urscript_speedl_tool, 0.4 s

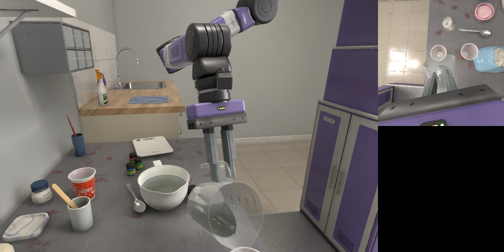R 67 231 399, 12 95 -28, -93 0 -38, 22. Camera 457, 0 31 95, 100 1 0

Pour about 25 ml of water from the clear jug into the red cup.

speedl(in_tool([0.039, 0.000, -0.006, -0.01, -0.27, 0.00]), a=5)
rq_move(255)
